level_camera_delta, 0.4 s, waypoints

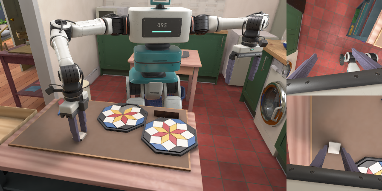R -249 517 627, 0 100 0, 20 0 98, 51. L 475 378 881, 0 100 0, -96 0 -29, 128. Base. Camera 545, 1 48 88, 100 -1 0

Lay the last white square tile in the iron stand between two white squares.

R501503500499500501485 L500500500 B500500500
